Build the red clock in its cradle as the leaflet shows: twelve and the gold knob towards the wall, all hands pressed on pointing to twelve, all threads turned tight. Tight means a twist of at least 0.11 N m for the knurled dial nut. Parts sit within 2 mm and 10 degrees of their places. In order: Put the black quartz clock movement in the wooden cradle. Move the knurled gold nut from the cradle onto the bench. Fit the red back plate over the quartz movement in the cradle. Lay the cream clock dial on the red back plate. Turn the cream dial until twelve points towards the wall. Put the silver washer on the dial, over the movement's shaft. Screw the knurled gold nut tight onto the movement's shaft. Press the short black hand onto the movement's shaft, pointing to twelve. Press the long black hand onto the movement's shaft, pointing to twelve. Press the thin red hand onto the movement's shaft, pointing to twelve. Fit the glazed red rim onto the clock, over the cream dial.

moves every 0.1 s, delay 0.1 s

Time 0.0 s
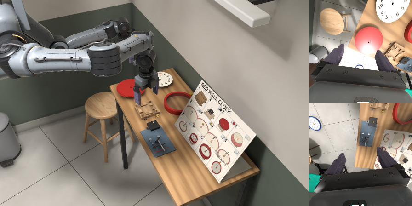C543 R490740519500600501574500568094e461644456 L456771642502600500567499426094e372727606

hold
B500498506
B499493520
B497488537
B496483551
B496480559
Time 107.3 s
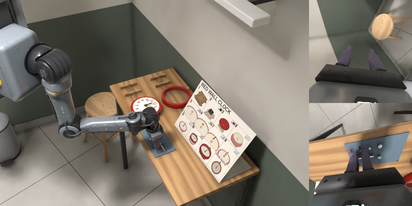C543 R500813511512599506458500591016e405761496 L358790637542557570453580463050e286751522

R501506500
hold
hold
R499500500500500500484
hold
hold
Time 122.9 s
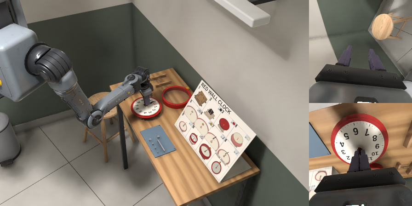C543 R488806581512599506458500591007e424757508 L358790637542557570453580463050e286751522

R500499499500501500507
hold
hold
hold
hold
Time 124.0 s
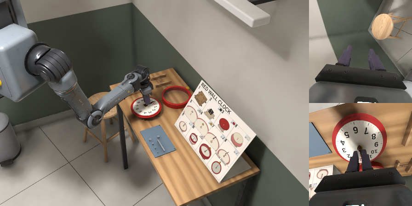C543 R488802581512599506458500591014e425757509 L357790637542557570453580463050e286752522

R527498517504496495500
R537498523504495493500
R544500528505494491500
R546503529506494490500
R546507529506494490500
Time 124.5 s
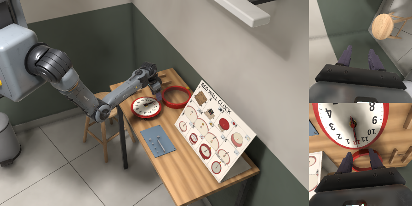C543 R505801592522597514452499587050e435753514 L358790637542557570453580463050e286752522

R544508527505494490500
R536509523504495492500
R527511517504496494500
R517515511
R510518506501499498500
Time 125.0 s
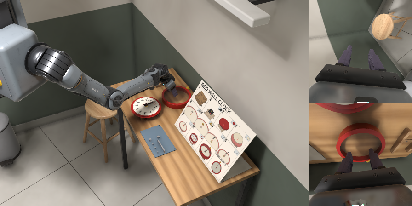C543 R526805605535591524443500582050e449742523 L358790637542557570453580463050e286752522

R504516503500500499500
R501512501
R499507500
hold
R499504499
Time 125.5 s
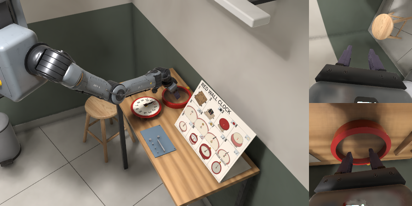C543 R529812606536590525443500582050e451739527 L358790637542557570453580463050e286751522

hold
R499504498
R499504492
R499504484
R500504478
R500504477
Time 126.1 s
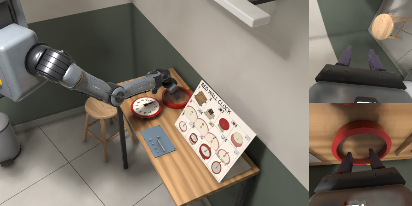C543 R529812604536590526442500582049e450741524 L358790637542557570453580463050e286752522

R499504477
R499504478e498509481
R499504478
R500504478
R499504478
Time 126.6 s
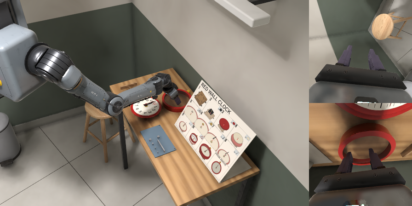C543 R529812593536590526442500582050e448746514 L358790637542557570453580463050e286752522

R499504478
R499504480
R499504483
R499504489
hold
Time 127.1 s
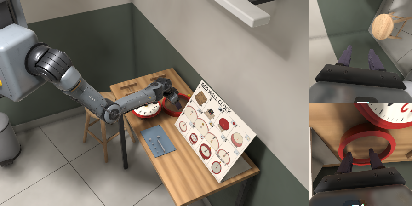C543 R529812584536590526442500582050e446750507 L358790637542557570453580463050e286752522

hold
R501497498
R504490499
R506485502
R505486503
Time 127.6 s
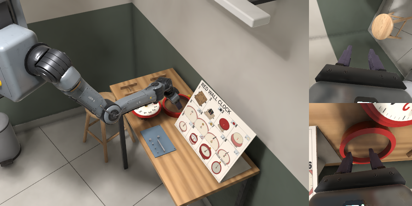C543 R531809583536590525443500582050e446749507 L357790637542557570453580463050e286752522

R502493501
hold
hold
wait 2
R500500499
R501500497 B500500502
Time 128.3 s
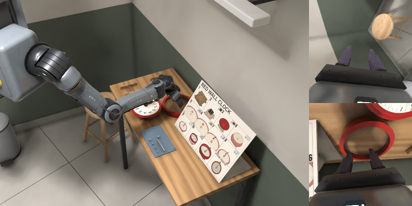C543 R531806583536590525443500582050e447749508 L358790637542557570453580463050e286752522

R502500494500501500500 B500500504
R503500493 B500500505
R503500491500501500500 B500500507
R504500489500502500500 B500500508
R504500488500502500500 B500500510
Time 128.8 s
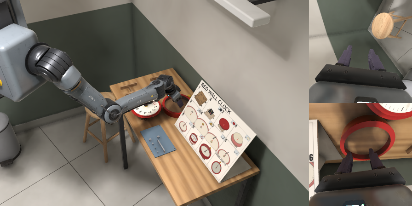C543 R532806583536590525442500582050e447749508 L356790637541557571454580462050e286752521

R505500486500502500500 B500500511
R505500484500503500500 B500500512
R506501482500503500500 B500500513
R507501481500503500500 B500500515
R508500480500503500500 B500500516
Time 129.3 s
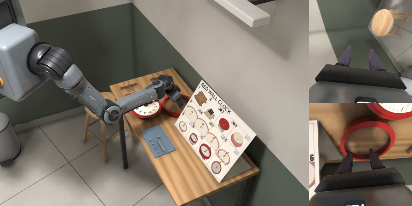C543 R532806583536590525443500582050e446751508 L350790637538557572455580460050e286752518

R508500478500503500500 B500500517
R508500476500504500500 B500500518
R508500475500504500500 B500500519
R509500474500504500500 B500500520
R510500473500504500500 B500500521
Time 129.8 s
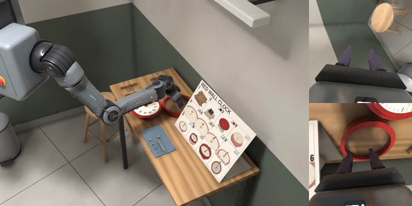C543 R532806583536590525443500582050e445752509 L342790637533557575458580457050e285752514

R510500472500504500500 B500500522
R510500471500505500500 B500500522
R510500471500505500500 B500500523
R510500470500505500500 B500500523
R510501470500505500500 B500500524
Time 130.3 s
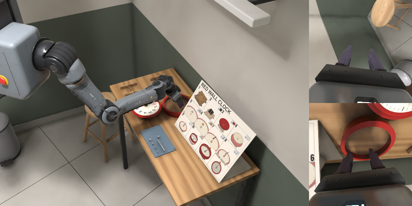C543 R532806583536590525443500582050e444754511 L332790636527557577462580454050e286752509

R510501469500505500500 B500500524
R511500469500505500500 B500500524
R511500468499505500500 B500500524
R511500469499505500500 B500500524
R511500469500505500500 B500500524
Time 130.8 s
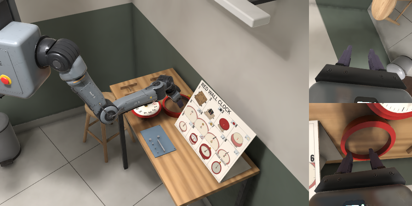C543 R532806582536590525443500582050e442755513 L321790634520557580466580450050e287752503

R511500469500505500500 B500500524
R510500469500504500500 B500500524
R510500470500504500500e499500488 B500500523
R510500471500505500500 B500500523
R511500471500505500500 B500500523
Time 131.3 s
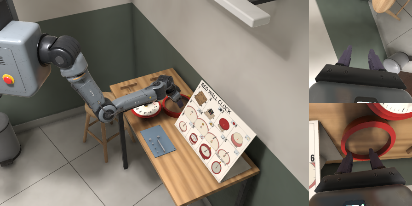C543 R532806582536590525443500582050e441756516 L310790631512557581471580448050e288752498

R510500472500504500500 B500500522
R509500473500504500500 B500500521
R509500474500504500500 B500500520
R508500475500504500500 B500500519
R508500477500504500500 B500500518
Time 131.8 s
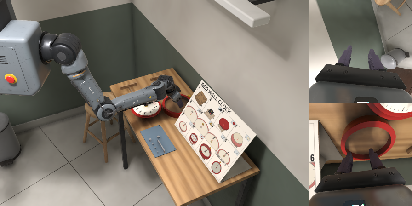C543 R532806582536590525443500582050e440756519 L301790628505557582476580445050e290752493

R508500478499504500500 B500500517
R508500479499503500500 B500500516
R507500481500503500500 B500500515
R506500482500503500500 B500500514
R505500484500503500500 B500500513
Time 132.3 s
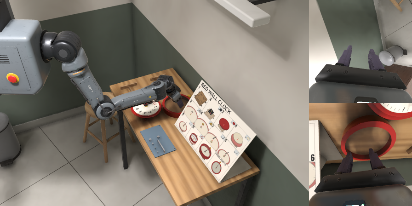C543 R532806582536590525443500582050e438756522 L294790624500557582479580444050e292752489

R505500486 B500500511
R505500488500502500500 B500500510
R504500489 B500500508
R503500491500501500500 B500500507
R502500493500501500500 B500500505
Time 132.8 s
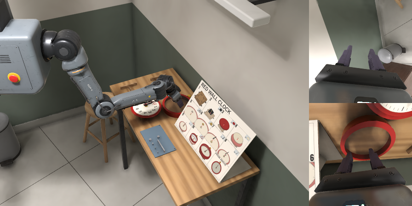C543 R532806583536590525443500582050e438756523 L290790622497557582482580443050e293752487

R502500496500501500500 B500500504
R501500498
R501500499
hold
hold
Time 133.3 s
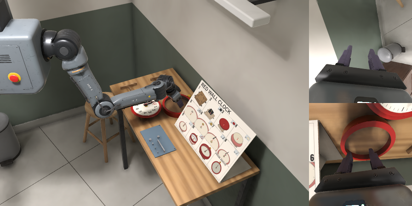C543 R532806582536590525443500582050e437756524 L288790621496557582482580443050e293752486

hold
R504493506497499502488
R509485514495497505500
R516475523493495508500
R518470527490494511500
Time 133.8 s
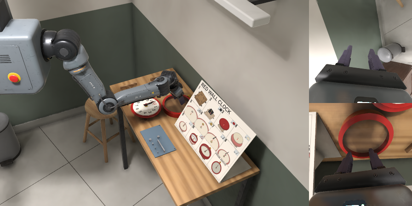C543 R534802586530593521440501580050e441755529 L288790621496557582482580443050e293752486

R520468530489493512500
R521469531489493512500
R521472530490494511500
R519476529491494510500
R514483522494495508500
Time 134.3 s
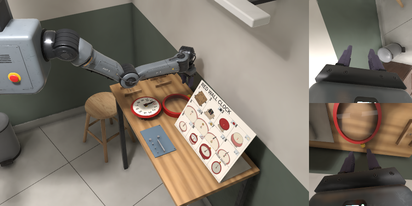C543 R546786603507600505430501572038e466735553 L288790621496557582482580443050e293752486

R510489513496497506500
R504496505
hold
hold
hold
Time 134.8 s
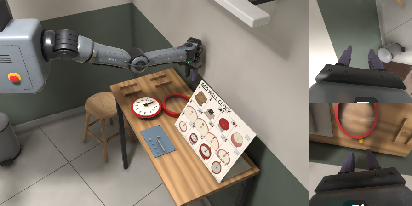C543 R550781608500600500428500569038e477717560 L288790621496557582482580443050e293752486

R500501501
R500504501e500503500 L500504500e500504500
R500511500e500510500 L500511500e500511500
R500518500e500517500 L500518500e500518500
R500524500e500520500 L500523500e500521500
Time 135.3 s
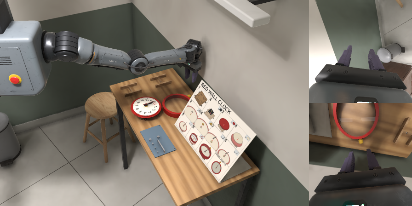C543 R550785608500600500428500569038e477719560 L288794621496557582482580443050e293754486

R500526500e500520500 L500526500e500521500
R500523500e500520500 L500523500e500520500
R500519500e500520500 L500520500e500520500
R500518500e500520500 L500518500e500520500
R500519500e500520500 L500519500e500520500
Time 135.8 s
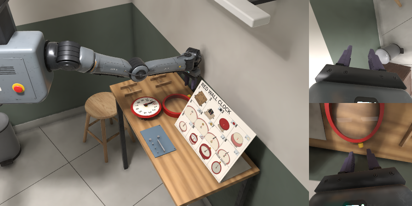C543 R549798608500600500428500569038e477731560 L288806621496557582482580443050e293765486

R500520500e500520500 L500520500e500520500
R500520500e500520500 L500520500e500520500
R500518500e500520500 L500518500e500520500
R500513500e499521501 L500513500e500520499
R500506500e499513501 L500507500e500512499
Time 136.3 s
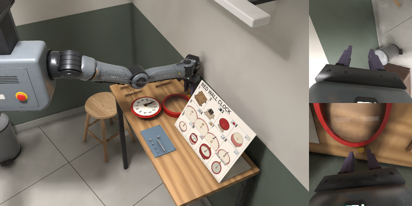C543 R549808608500600500428500569038e477742560 L288817621496557582482580443050e293776486

hold
L500500500
hold
hold
hold
R500501500
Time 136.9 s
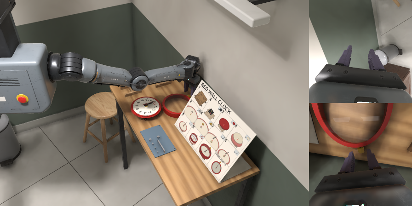C543 R549809608500600500428500569038e477745560 L288818621496557582482580443050e293779486

hold
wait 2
R500507500
R499515500
R498520500499501500500
R499520500
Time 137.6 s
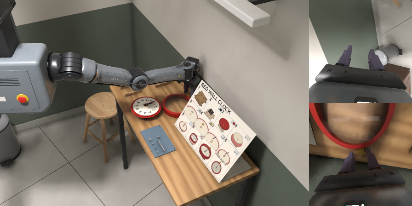C543 R549812608500600500427500569038e477745560 L288818621496557582482580443050e293779486

R500516501500500500500
R501512500
hold
R500502500
hold
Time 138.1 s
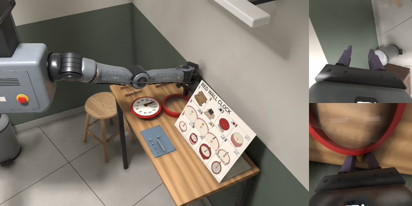C543 R549820608500600499428500569038e477743561 L288818621496557582482580443050e293779486

R500500501500500500462
hold
R500500500
hold
hold
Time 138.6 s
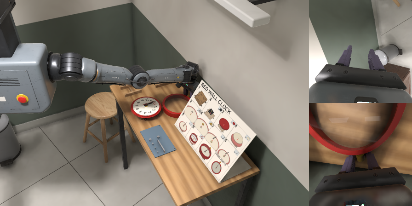C543 R549820608500600499428500569028e477743561 L288818621496557582482580443050e293779486

hold
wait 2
R500498500 L500498500
R500493500e500494500 L500493500e500494500
R500486500e500485500 L500486500e500486500
R500479500e500480500 L501480500e500480500
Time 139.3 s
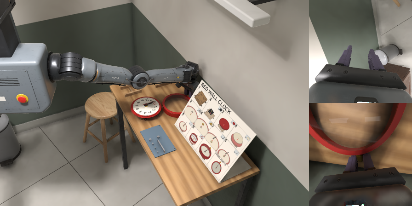C543 R549819608500600500428500569021e477742561 L288816621496557582482580443050e293778486

R500474500e500480499 L501476500e501479500
R499475499e500480499 L500476500e501480500
R499478499e500480500 L500479500e500480500
R500480500500500501500e500479500 L500480501e500480500
R500480500e500478501 L500481501e500480500
